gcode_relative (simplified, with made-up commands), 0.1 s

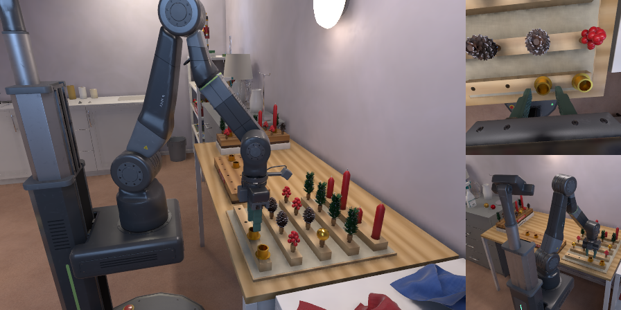R 371 -156 90, 0 1 -100, 0 -100 -1, 42. Base. Camera 163 -826 550, 20 92 -35, 97 -22 -1

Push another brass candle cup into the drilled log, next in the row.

G4 P0
